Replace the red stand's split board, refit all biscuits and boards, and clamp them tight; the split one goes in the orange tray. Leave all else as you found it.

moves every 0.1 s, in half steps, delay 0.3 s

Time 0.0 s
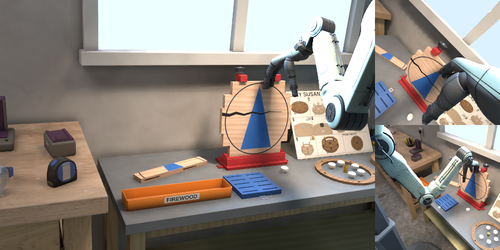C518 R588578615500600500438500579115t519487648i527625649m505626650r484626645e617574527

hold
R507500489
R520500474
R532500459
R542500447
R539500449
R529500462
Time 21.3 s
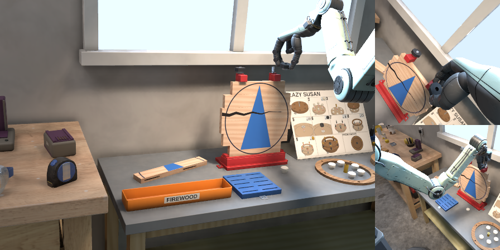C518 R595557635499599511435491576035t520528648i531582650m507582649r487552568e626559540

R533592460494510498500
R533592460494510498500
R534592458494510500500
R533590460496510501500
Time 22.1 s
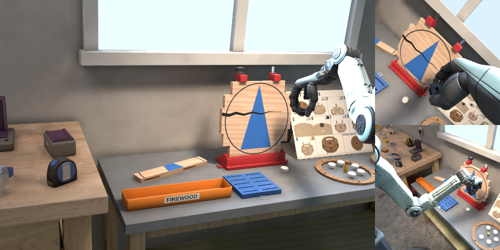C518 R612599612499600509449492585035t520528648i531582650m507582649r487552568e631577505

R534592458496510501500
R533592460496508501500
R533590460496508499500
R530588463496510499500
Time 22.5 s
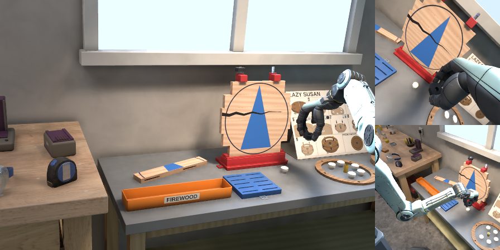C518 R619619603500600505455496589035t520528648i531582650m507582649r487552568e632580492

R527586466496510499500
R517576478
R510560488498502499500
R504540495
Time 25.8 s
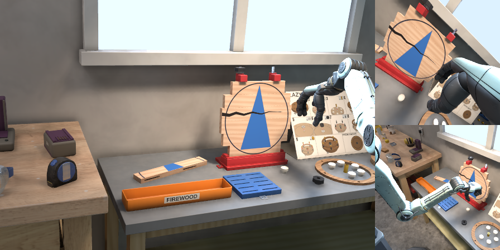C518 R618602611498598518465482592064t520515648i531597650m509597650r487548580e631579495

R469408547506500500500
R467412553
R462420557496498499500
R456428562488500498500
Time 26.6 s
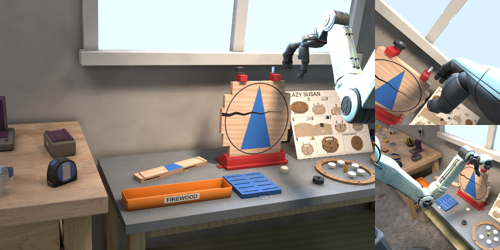C518 R604562633497597526465475590064t520515648i531597650m509597650r487548580e626567529

R470494537472500496500
R478498525480500496500
R488500513490500497500
R496498505498500499500
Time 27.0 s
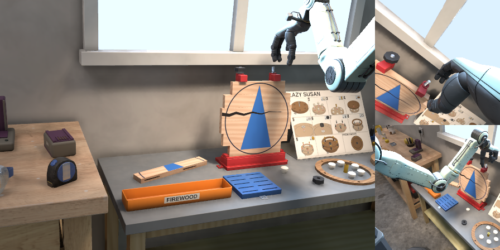C518 R594554645502600500464500593064t520515648i531597650m509597650r487548580e619549551

hold
hold
hold
R493516496
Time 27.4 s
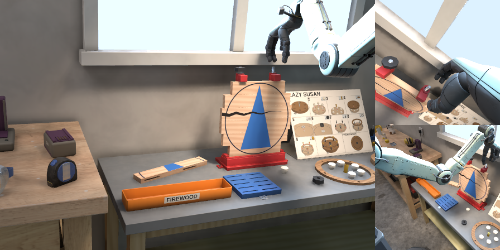C518 R591554649504599490464511593064t520515648i531597650m509597650r487548580e617541557

R488532492
R486544490500498500500
R489548488
R494552492
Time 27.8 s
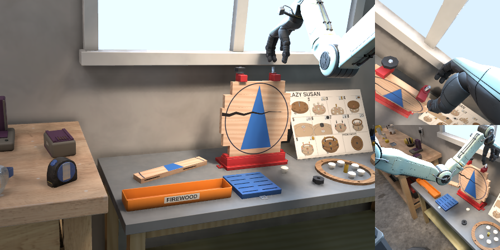C518 R591554649504599491464510593064t520515648i531597650m509597650r487548580e616542557

R500546494
R501528496
hold
R500500500
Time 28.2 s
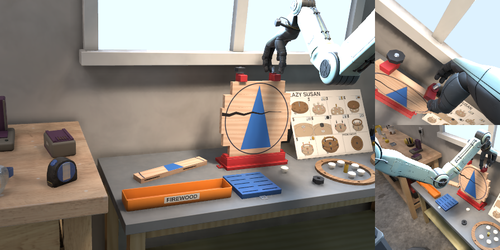C518 R588566646504599490463510592064t520515648i531597650m509597650r487548580e616547552

hold
Rt500502500i500498500m500498500
Rt500506500i500495500m500494500
Rt500509500i500492500m500491500
Rt500511500i500490500m500490500
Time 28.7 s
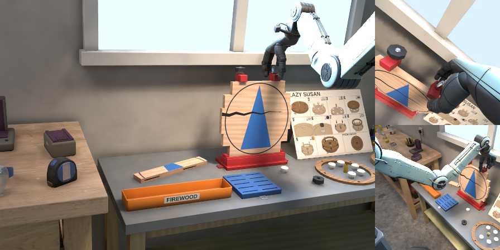C518 R588569646504599490463510593064t520515648i531597650m509597650r487548580e616549550

Rt500510500i500489500m500490500
Rt500505500i500489500m500494500
Rt500503500i499499500m499498499r500500499
Rt501511498i499499499m499496498r500500497
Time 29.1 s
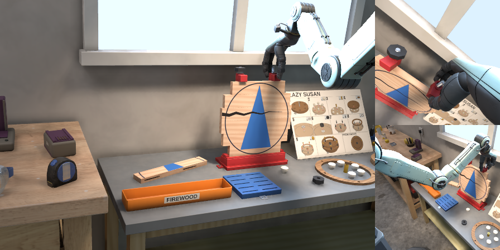C518 R588569646504599490463510593047t520523648i531589650m509588650r487548580e616549550

R500496500t501514497i499497498m500495497r500500496
R499476502t501514497i499495498m500493497r500500496
R498450506t501514497i499493498r500500497
R498430508t501516497i499491499m500490498r500500497
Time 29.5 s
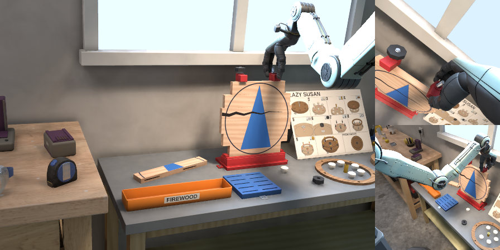C518 R588569646504599490463510593043t520525649i531587650m508586650r487548578e616549550

R499422502502500501500r500500497
R512446474508500502500m500491498r500501497
R525478445514500502500r500501497
R533510426516500503500
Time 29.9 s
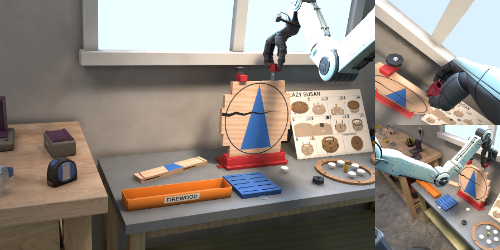C518 R588558647504600491463510593042t520525648i531586650m508586650r487548573e616545554

R536530421518500503500r500501497
R538550422517500505500
R539562426515500505500
R536574438510500503500t500516497r499502499
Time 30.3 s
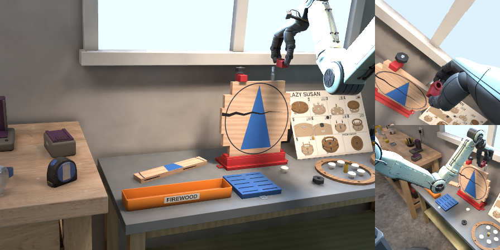C518 R593555635502600502463498593042t520525648i531586650m508586650r487549570e618553547

R534586452506500502500
R529596467500500500500
R525602480496500499500
R521602492494500498500
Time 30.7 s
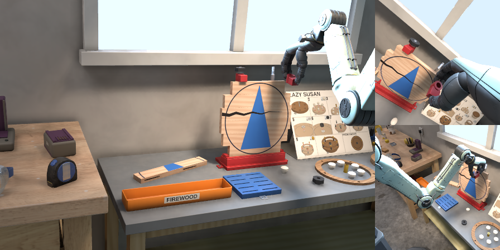C518 R601569621499599513464487592042t520525648i531586650m508586650r486551567e625569524

R521604494494500500500
R523602494494502500500
R523602492494502498500
R521602492494500498500
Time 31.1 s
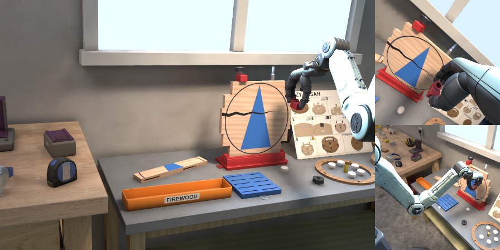C518 R606589617499599511463489592042t519525648i531586650m508586650r486552567e628576509

R521602492494500498500
R521602494496500499500
R521600494496500501500
R521598494494502500500
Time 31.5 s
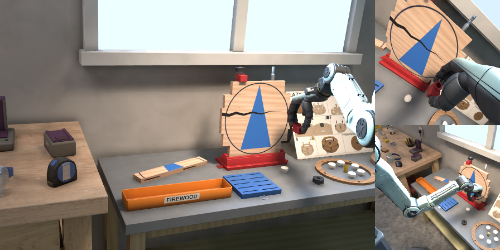C518 R612616615499600505464495593042t519525648i531586650m508586650r486552567e630578502

R518598495
R514586496498500499500
R509570497
R504548499501500498500
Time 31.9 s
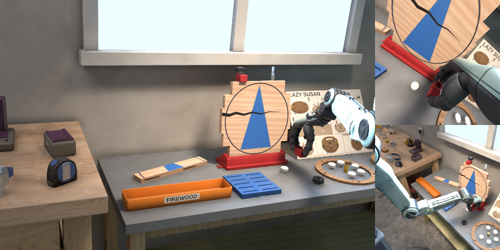C518 R616638614499600501464499593042t519525648i531586650m508586650r486552567e631578501

R500530500
R500512500
R500502500
hold
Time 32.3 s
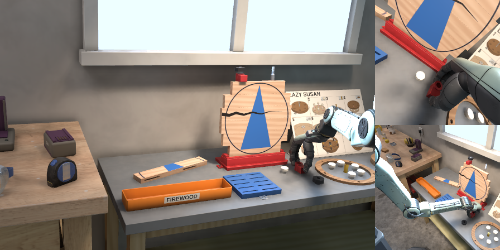C518 R618653613500600500464500593042t519525648i531586650m508586650r486552567e631578503

hold
Rt502516497i499493498
R500500500t501508499i500497499m500496499
Rt499500500i500500501m500500501
Rt499499500i500501500m500501500
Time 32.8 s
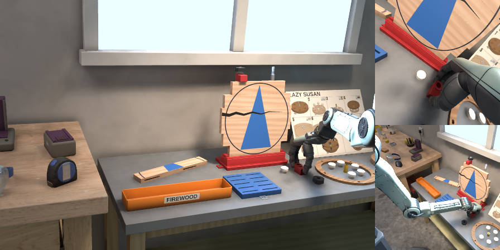C518 R618654614500600500464500593042t519525648i531586650m508586650r486552567e631577503

hold
Rt500499500i500501500m500501500
R500498500i500502500m500502500
R501476498t500495500i500506500m500506500r500499501
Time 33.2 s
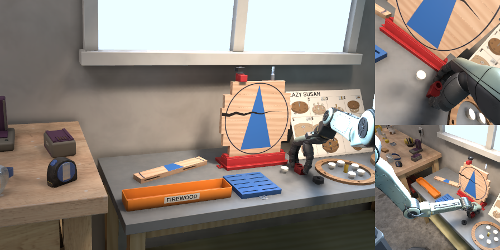C518 R618654614500600500464500593045t519523649i531587651m508587651r486552567e631577503

R498450499t500493500i500508500m500508499r500498506
R496434501500502500500t500495500r501497508
R489426501498504499500r501497508
R479418500498508499500r500499506
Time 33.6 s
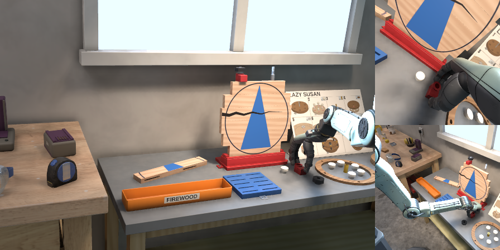C518 R618650613500600500464500593052t519520649i531591650m508592650r486551568e631578502

R468410501498512499500r500500504
R462408501498514499500
R460406502498516499500
R461406503496516499500r500500501
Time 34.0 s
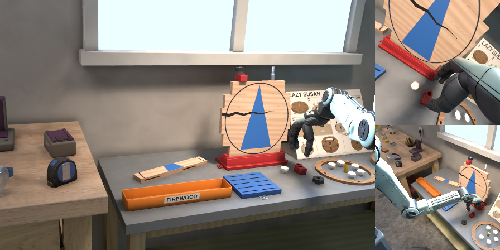C518 R616635613500600500468500595060t519516649i531596650m508596650r487548577e631578500

R461404503497516497500
R461404503499516498500
R459406504498516499500
R456408506496516499500
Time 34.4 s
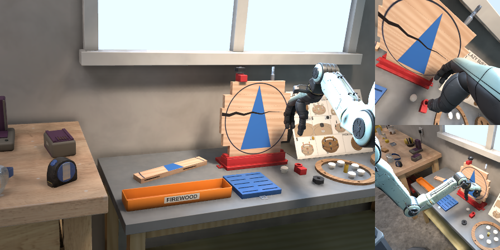C518 R606612614501600498481502598061t519516649i531596650m508596650r487549579e628577503

R453408511496516499500
R447412515496518499500
R444416520497520497500
R440420526497520497500
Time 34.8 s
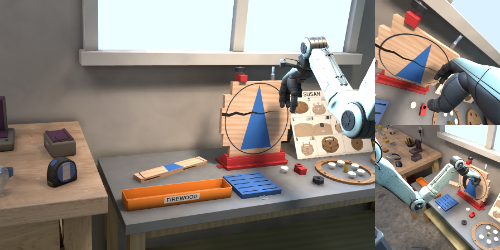C518 R597591614502600497494503600061t519516649i531596650m508596650r487549580e622575512

R435424528497520497500
R432428532499522498500
R431434535499524498500
R427440541499524498500
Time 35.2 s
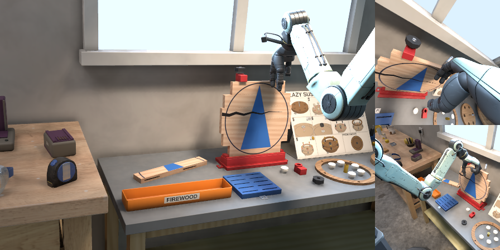C518 R586575618503600495507505600061t519516649i531596650m508596650r487549580e612567526

R426444544499522498500
R428450543499522498500
R433456540498520499500
R447466530500516500500
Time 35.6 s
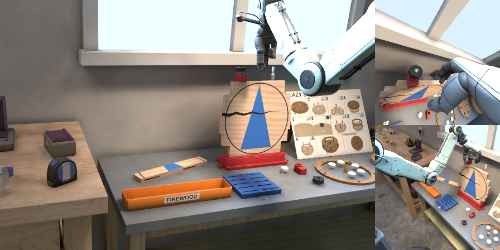C518 R571560626504600493526506596061t519516649i531596650m508596650r487549580e597553540

R467476519500512500500
R484488510
R497496503
hold
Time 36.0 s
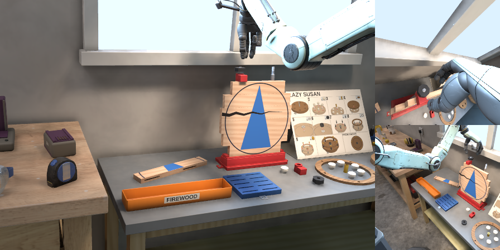C518 R556550635504599490540507591061t519516649i531596650m508596650r487549580e585536549

hold
R498508501501508498500t500502500i500498500m500499500
R498514501501518498500
R496518501502524499500t501507500i499496500m500497500r500500498
